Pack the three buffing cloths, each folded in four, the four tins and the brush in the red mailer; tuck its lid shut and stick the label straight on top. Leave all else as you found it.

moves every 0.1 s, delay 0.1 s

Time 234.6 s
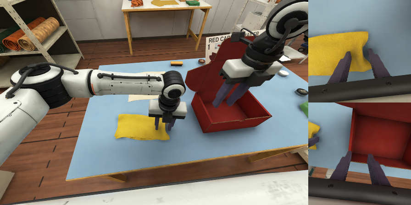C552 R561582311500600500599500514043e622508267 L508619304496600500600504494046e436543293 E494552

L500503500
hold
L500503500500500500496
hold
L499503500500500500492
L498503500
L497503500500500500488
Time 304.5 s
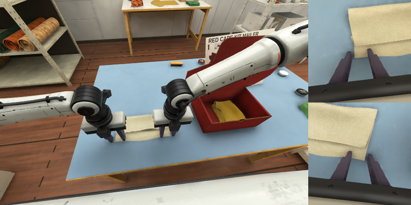C552 R512619297497600500599503514042e580516302 L458620291503600501599497514043e385548270 E494552

R499503500500500499494 L501503500499500501493
R499503500 L502503500
R499503500500500499496 L501503500500500500497
R498503500 L502503500
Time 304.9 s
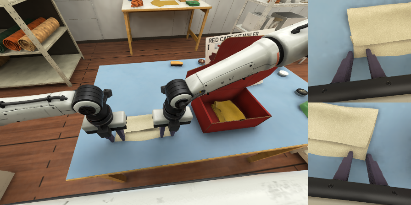C552 R512619297497600500599503514032e579516302 L459619291502600500599497514033e385548271 E494552

R499503500500500500496 L502503500500500501495
R498504500 L502503501
R499504500500500499496 L501503500499500501497
R498503499 L502503500
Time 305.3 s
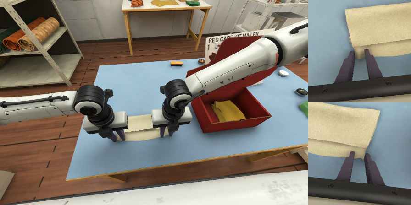C552 R511619297497600500599503514025e578516303 L460619292502600501599498514025e386549272 E494552

R499504500499500499496 L501503500500500500495
R498504500 L502503500
R499504500500500499496 L501503500500500501496
R498504499 L502503500
